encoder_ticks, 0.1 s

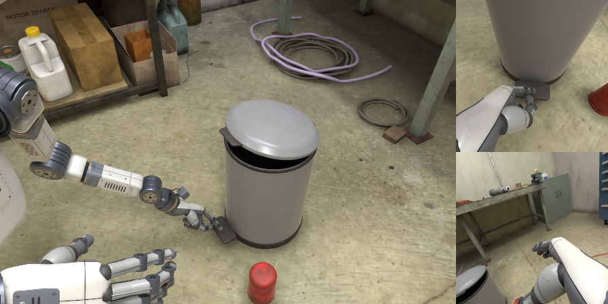R joints 58 57 -30 131 -108 61 -96, 425 -55 621, 12 82 -56, 99 -4 15, 96, tips 15 -12 123, 21 106 124, 4 106 125, -13 107 122, -28 104 102. L joints -15 14 14 74 23 -27 62, 356 336 55, 45 -46 -77, -36 -88 31, 0, tips 33 -78 95, 38 -110 122, 5 -40 64, -10 -38 59, -22 -37 55. Torso joints 17. Camera 623 -265 1038, -21 69 -69, 96 29 0
2711,2696,1702,3533,814,2737,951,96,15,-12,123,21,106,124,4,106,125,-13,107,122,-28,104,102,1872,2205,2212,2895,2315,1738,2757,0,33,-78,95,38,-110,122,5,-40,64,-10,-38,59,-22,-37,55,17

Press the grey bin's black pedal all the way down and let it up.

2714,2694,1701,3531,815,2741,951,96,15,-12,123,21,106,124,4,106,125,-13,107,122,-28,104,102,1891,2216,2194,2844,2344,1738,2747,0,33,-79,94,28,-110,119,5,-40,64,-10,-37,60,-21,-37,55,17
